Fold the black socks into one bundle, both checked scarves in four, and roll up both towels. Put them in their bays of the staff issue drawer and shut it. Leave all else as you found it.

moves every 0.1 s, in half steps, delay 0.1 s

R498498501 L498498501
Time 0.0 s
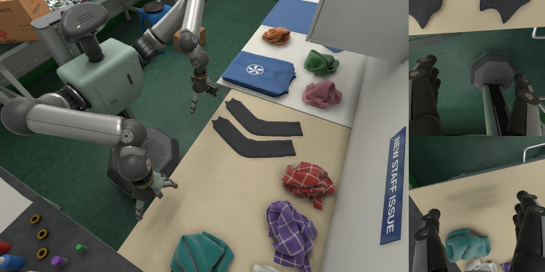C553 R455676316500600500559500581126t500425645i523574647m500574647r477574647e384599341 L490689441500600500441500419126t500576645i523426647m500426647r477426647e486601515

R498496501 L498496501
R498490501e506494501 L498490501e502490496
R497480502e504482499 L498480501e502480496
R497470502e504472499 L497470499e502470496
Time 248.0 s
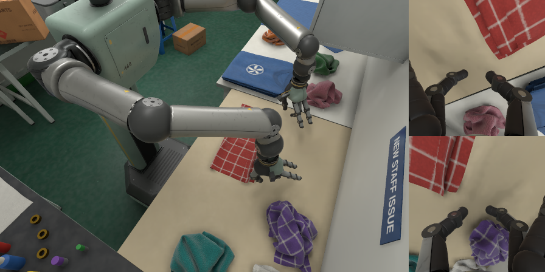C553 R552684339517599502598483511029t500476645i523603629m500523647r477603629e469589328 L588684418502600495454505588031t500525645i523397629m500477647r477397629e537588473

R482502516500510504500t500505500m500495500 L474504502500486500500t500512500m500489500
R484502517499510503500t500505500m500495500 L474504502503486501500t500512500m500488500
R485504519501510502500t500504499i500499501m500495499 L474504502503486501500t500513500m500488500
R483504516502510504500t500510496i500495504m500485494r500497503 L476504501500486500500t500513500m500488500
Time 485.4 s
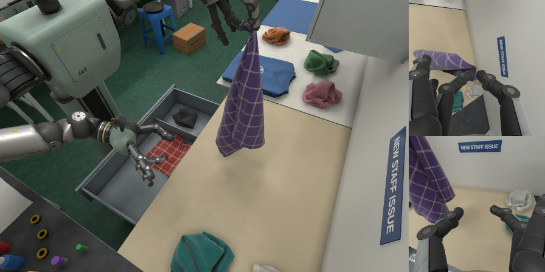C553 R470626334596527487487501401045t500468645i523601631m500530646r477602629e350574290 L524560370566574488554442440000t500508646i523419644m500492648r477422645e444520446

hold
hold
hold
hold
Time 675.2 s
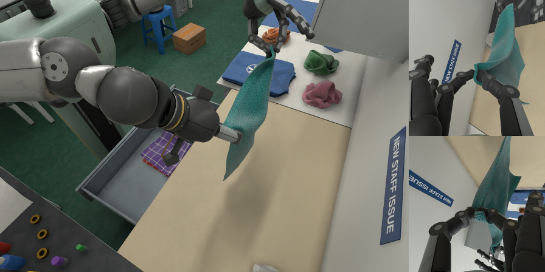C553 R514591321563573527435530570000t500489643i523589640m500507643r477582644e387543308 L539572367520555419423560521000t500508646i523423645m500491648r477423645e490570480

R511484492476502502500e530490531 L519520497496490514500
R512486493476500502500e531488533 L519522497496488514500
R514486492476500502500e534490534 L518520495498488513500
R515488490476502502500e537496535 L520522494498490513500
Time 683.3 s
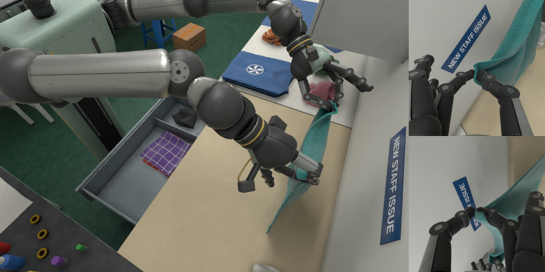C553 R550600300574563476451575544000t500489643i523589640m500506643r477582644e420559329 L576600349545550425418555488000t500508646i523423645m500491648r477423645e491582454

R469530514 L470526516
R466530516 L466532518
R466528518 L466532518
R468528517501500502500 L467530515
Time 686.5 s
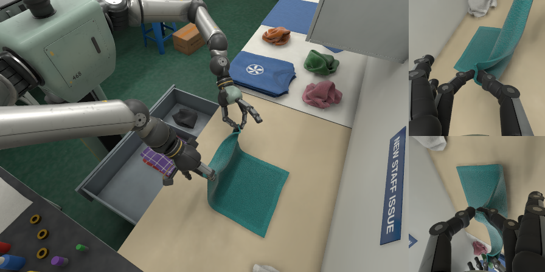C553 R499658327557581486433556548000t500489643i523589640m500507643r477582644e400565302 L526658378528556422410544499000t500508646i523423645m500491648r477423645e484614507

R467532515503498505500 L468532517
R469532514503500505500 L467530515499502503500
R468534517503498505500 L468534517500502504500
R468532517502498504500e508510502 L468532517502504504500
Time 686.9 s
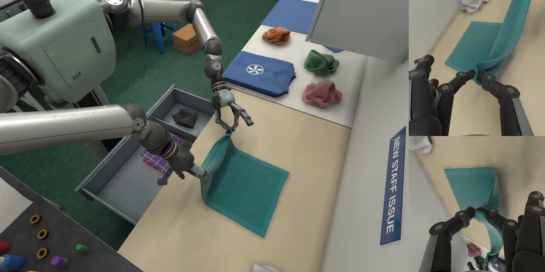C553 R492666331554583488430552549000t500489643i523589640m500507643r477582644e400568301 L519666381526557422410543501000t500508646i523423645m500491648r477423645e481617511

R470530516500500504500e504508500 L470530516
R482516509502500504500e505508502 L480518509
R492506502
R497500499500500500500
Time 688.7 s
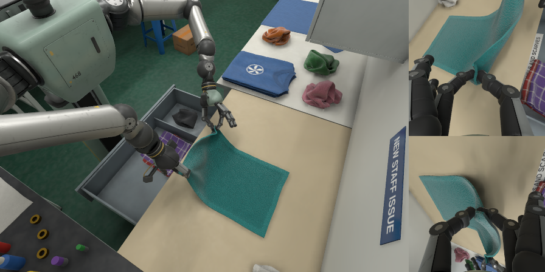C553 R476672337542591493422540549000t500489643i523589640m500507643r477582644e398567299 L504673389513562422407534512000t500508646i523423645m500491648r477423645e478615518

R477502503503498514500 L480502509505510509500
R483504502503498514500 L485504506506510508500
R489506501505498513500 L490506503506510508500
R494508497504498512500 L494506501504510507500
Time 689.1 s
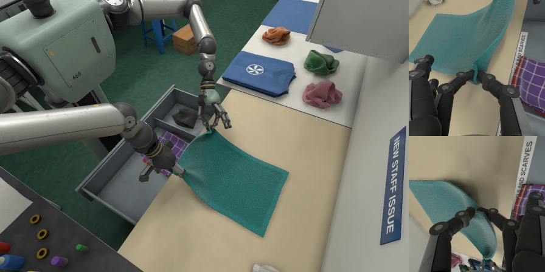C553 R471674338532595496418530549000t500489643i523589640m500507643r477582644e398567300 L500674391503566425406527520000t500508646i523423645m500491648r477423645e478614518

R497508495503500510500 L497508499504508507500
R496512497502500508500 L499510498504506507500
R499514498503498510500 L499512498503506505500
R501516497503498510500 L501514497503506505500
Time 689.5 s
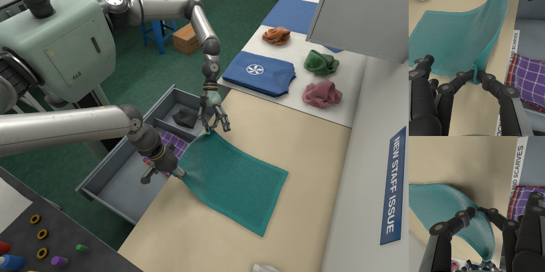C553 R470676337524597499416522549000t500489643i523589640m500507643r477582644e399568301 L499676391494568427406521527000t500508646i523423645m500491648r477423645e480615515

R502516495502500508500 L504516498503506505500
R503518494502500508500 L505518497503506505500
R506520494504498507500e520510512 L506518494503506505500
R510522493505498509500 L510520493503506505500
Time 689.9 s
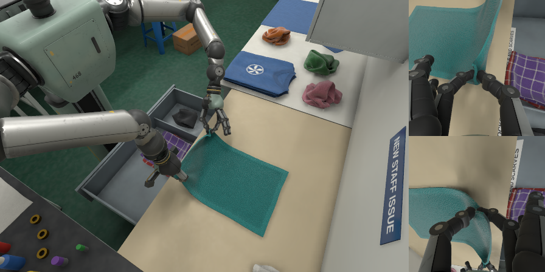C553 R471680336518598501414515549000t500489643i523589640m500507643r477582644e403571302 L500681390488569428407517531000t500508646i523423645m500491648r477423645e481616512

R511520492502498508500 L512520493503506505500
R506514494500500504500 L509512495
hold
R496496500500500500500 L496498500
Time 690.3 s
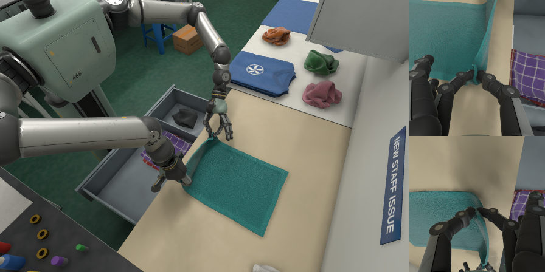C553 R474684335512599503413509548000t500489643i523589640m500507644r477582644e407573305 L503685389483569430407513535000t500508646i523423645m500491648r477423645e483617507

hold
hold
R499500498
hold
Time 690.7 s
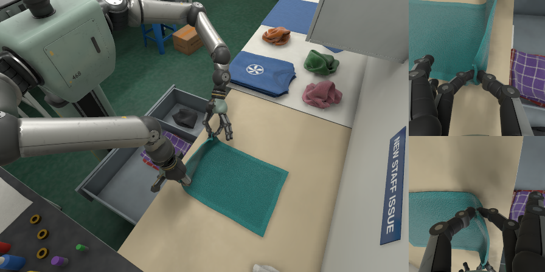C553 R473684335512599503413509548000t500489643i523589640m500507644r477582644e407573305 L502685389483569430407513535000t500508646i523423645m500491648r477423645e483617507

hold
hold
R475504513 L475504513
R454510524499500498500 L452510525
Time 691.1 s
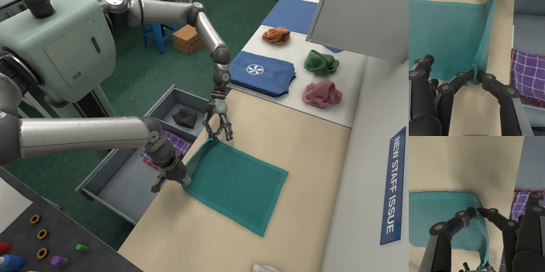C553 R473684335512599503413509548000t500489643i523589640m500507644r477582644e407573305 L502685389483569430407513535000t500508646i523423645m500491648r477423645e483617507

R447510528 L444510527
R451508526501500497500 L450508525
R459508522501500497500 L459508522
R464508517499500498500 L464508517
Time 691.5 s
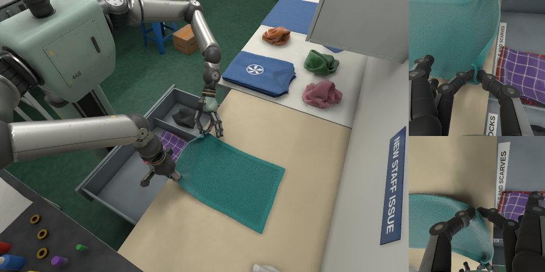C553 R462687341514599503413511548000t500489643i523589640m500507644r477582644e403573301 L491687395483569430407513535000t500508646i523423645m500491648r477423645e479618514

R469504514499500498500e489516488 L469504514
R471502513499500498500e491520487 L472502515501502502500e496492514
R474502511499500498500e494514492 L477502512
R481502510499500498500 L481500508
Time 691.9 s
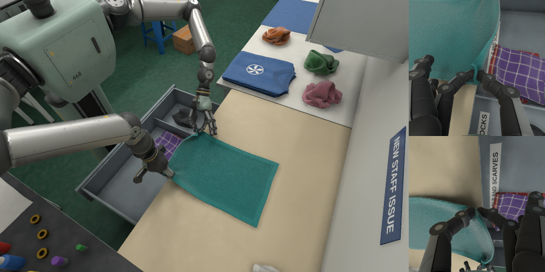C553 R456688344515599502413512548000t500489643i523589640m500507644r477582644e401576299 L485689398482570430407512536000t500508646i523423645m500491648r477423645e477617518

R486502508499500498500 L483502507
R489500506 L488500507
R490498503499500498500 L491498505
hold
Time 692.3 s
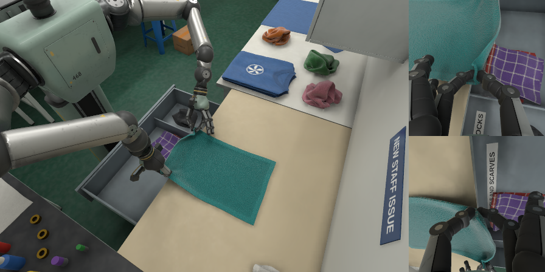C553 R454689346516599501413513548000t500489643i523589640m500507644r477582644e400577298 L482689400482570430407512536000t500508646i523423645m500491648r477423645e476617520

R501496497502500504500 L501494497
R508492494505500509500 L508492494
R517488489506500511500 L517488489
R522484486506498511500 L523484488
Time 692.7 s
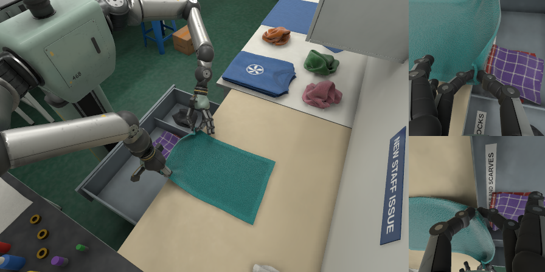C553 R455688345512599503413509548000t500489643i523589640m500507644r477582644e400576298 L484688399482570430407512536000t500508646i523423645m500491648r477423645e476617520

R524486485506498511500 L525486487
R526490484506500511500 L522490486
R524496485507500512500 L522494486
R522502486508498514500 L523498488
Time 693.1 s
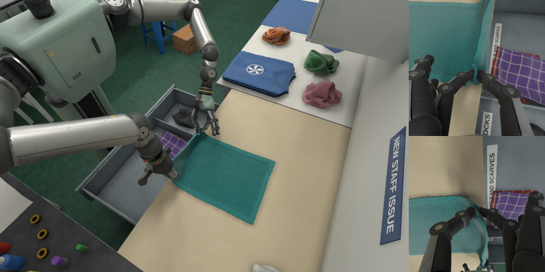C553 R461685342504600507412500548000t500489643i523589640m500507644r477582644e402576300 L489686396482570430407512536000t500508646i523423645m500491648r477423645e478617517

R521506484508498514500 L521504489
R519508485507498512500 L518508488
R518508486507498512500 L518508488
R517508489507500512500 L517508489
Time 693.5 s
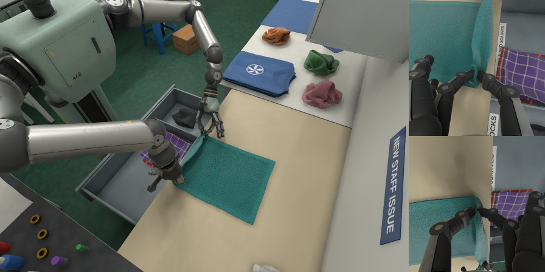C553 R465687339494599513412488546000t500489643i523589640m500507644r477582644e408578304 L494687393482570430407512536000t500508646i523423645m500491648r477423645e480618513

R515510490506500511500 L514506492502500499500
R511510492505500509500m500472483 L512506493504500498500
R510510493505498509500 L511506492504500498500
R508510494505498509500 L510508493504502500500
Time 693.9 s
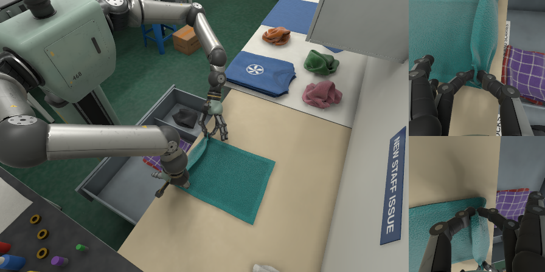C553 R469689337486597517413479545000t500489643i523589640m500507644r477582644e413581308 L498689391482571431408512536000t500508646i523423645m500491648r477423645e482619509

R508510494504500507500 L509508495504502500500
R508510494504500507500 L506508494504502498500
R503512494504500507500 L504508495504502498500
R503512496504500507500e522530524 L504508495504502500500
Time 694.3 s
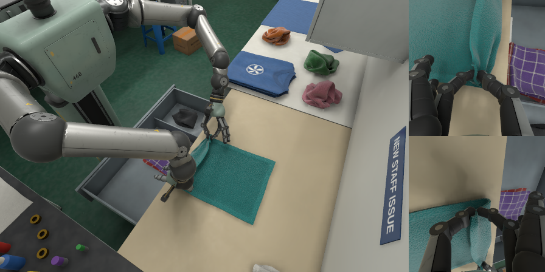C553 R471691335480596520414473544000t500489643i523589640m500507644r477582644e418584313 L500691390482573434408512538000t500508646i523423645m500491648r477423645e483619506

R501506497503500505500
L500500500
hold
hold
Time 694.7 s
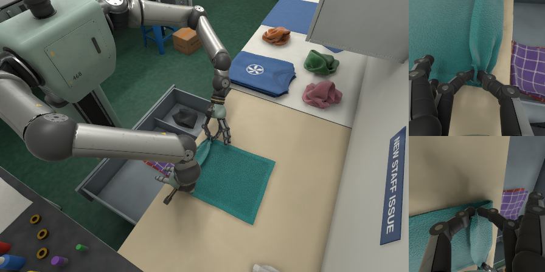C553 R472693335477595522415469543000t500489643i523589640m500507644r477582644e421587316 L501692390481574435408511539000t500508646i523423645m500491648r477423645e484619504

hold
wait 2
L503500501
L505500502
L508498502
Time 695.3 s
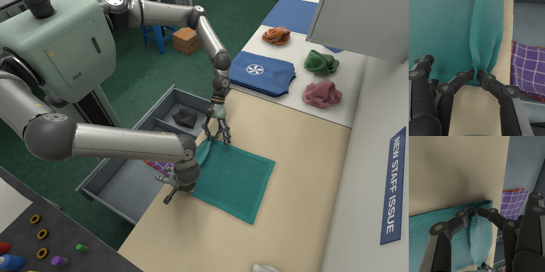C553 R472693335477595522415469543000t500489643i523589640m500507644r477582644e421587316 L501692390481574435408511539000t500508646i523423645m500491648r477423645e484619504

L509498504
L509498504
L506498503
L504498503
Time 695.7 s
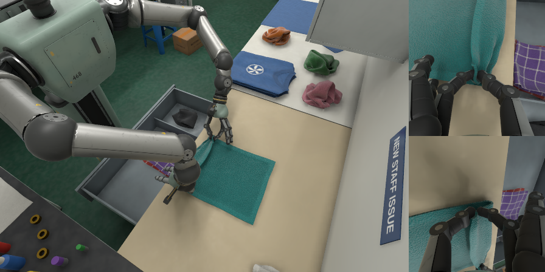C553 R472693335477595522415469543000t500489643i523589640m500507644r477582644e421587316 L503693391481574435408511539000t500508646i523423645m500491648r477423645e484619504

hold
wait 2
Rt500517491i500501499m500476486r500502499 Lt500478487i500497499m500535477r500497499
Rt500503497i500504497m500493496r500510494 L500500500t500495494i500488494m500515490r500488494e503494494
R499498498t500487501i500512491m500513502r500512492 Lt500514499i500486492m500490498r500482490
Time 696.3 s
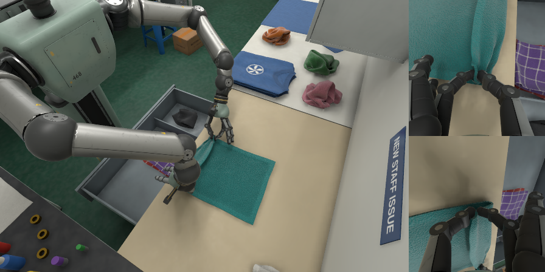C553 R472693335477595522415469543000t500489643i523588641m500507644r477583643e421587316 L504693391481574435408511539000t500509646i523421645m500492648r477421645e484619503

R501498497t500482502m500521503r500517488 L501498497t500520500i500479486m500480499r500480487
Rt500480502i500510492m500524503r500513490 Lt500522500m500477500r500485489
R499498498t500488501m500514502 L499496498t500514500m500485500r500493494
R498498496t500495500i500504496m500505500 L500496500t500506500i500496496m500495500r500496496
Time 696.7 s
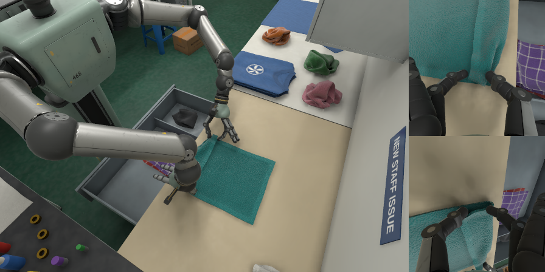C553 R472693335477595522415469543036t500473645i523598633m500527646r477600631e421587316 L505693391481574435408511539035t500527645i523400631m500474646r477400631e485618503

R500498496 Li500498498
Ri500504496m500499500r500501499 L499498498i500498498r500496496
R498498496 L499498498i500497497r500497498
R498498496 L500496500
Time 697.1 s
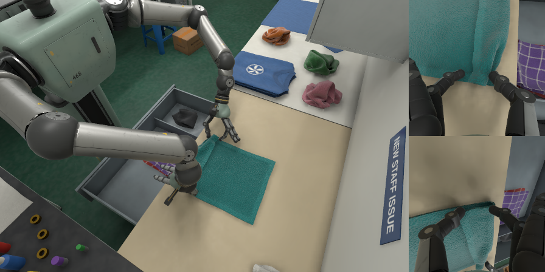C553 R473692334477595522415469543040t500470645i523598633m500528646r477602630e421587317 L505693391481574435408511539041t500530645i523400631m500472646r477400632e485618503

R500496496 L500496500r500497497
R500496496 L502498499
R499496494t500498500i500504496m500502500 L503498501t500502500m500498500r500499499
R497496490t500495500m500505500 L503494505t500505500m500495500
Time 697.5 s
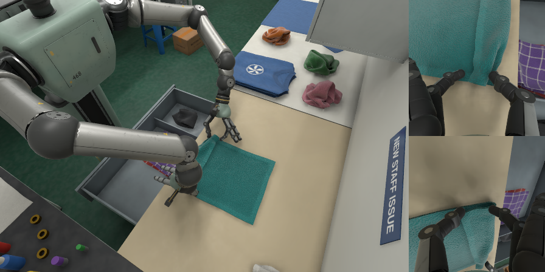C553 R473692333477595522415469543040t500470645i523598634m500528647r477601630e421587317 L506693391481574435408511539041t500530645i523400631m500472646r477397629e485618502

R494494485 L507492512
R491492480 L510488519
R489490474 L513486525
R488490477i500504497 L513482525
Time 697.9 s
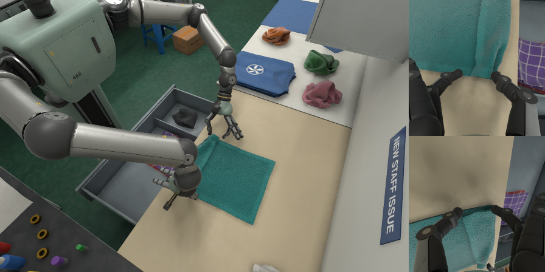C553 R473691329477595522415470543049t500466645i523597634m500533647r477601630e421586316 L508691394481574435408511539049t500534645i523400631m500467646r477397629e485617504

R487488480t500498500m500502500 L512480523t500502500m500498500
R490486485497500495500t500495500m500505500 L509480518508500498500t500505500m500495500
R493482490493500488500t500495500i500504496m500505500 L506478515515500494500
R492478493492500486500 L503472510519502492500
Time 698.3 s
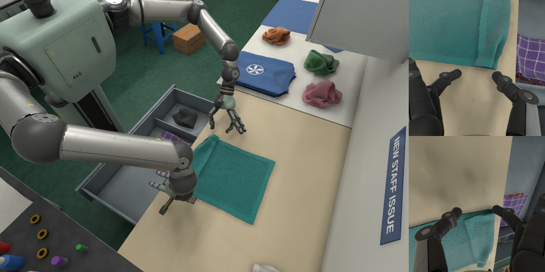C553 R471688325480596520414473544054t500464645i523600632m500535647r477601630e418584313 L511687399482576438409510539054t500537645i523400631m500465646r477397629e484614506

R490474494492502486500i500504497r500502498 L501470511520502494500
R494470497492502486500i500503498 L500468509520502494500
R495468498493500488500i500504497 L502466508519502492500
R493466499493500488500i500501499 L501464506519502492500
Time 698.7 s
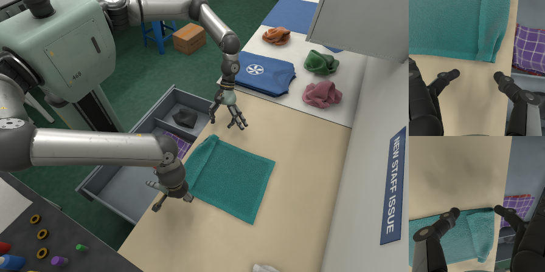C553 R470683324490598515412484546059t500461645i523602630m500538647r477601631e410579306 L512681401486585449410509542059t500539645i523400631m500463646r477397629e487609504

R491468500495502487500 L498466505520502494500
R494480501 L496476502512502496500
R497492499499500498500
hold
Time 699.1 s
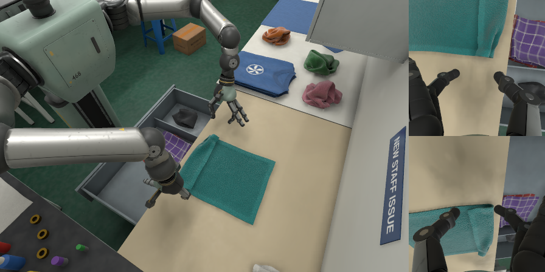C553 R469678324497599512412491547059t500461645i523602629m500538647r477601631e404575301 L512675402489590458410509544059t500539645i523400631m500462646r477397629e489604499

R499498503
Lt500501500i500498498
Lt500506502i500501501m500494502r500504504
Lt500516503i500507505m500484503r500513510
